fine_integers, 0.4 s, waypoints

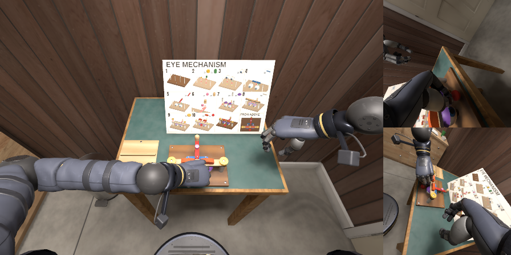R 386 -247 1034, 0 0 -100, 51 86 0, 23, tips 15 28 124, 24 66 125, 6 66 125, -10 40 66, -22 39 60. L 353 -18 914, 47 -1 -88, 1 100 -1, 0, tips 15 -38 125, 17 -49 125, 6 -43 70, -10 -41 62, -21 -39 56. Base. Head 0 52. Camera 124 0 1474, 62 0 -79, 0 -100 0
38554,-24702,103369,8254,30276,-54,2348,1533,2771,12410,2372,6624,12520,619,6615,12506,-956,3986,6587,-2154,3910,5962,35286,-1751,91370,115,26469,-125,0,1474,-3795,12478,1699,-4896,12485,618,-4328,6977,-961,-4069,6210,-2092,-3933,5625,0,0,0,13,9089

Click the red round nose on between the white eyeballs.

38612,-24678,103376,8255,30284,-58,2378,1527,2781,12411,2370,6567,12519,617,6607,12507,-960,3986,6597,-2139,3911,5969,35259,-1537,90658,111,26564,9,0,1485,-4273,12355,1692,-5033,12496,618,-4326,7189,-963,-4042,6331,-2104,-3932,5755,2,0,0,0,9073
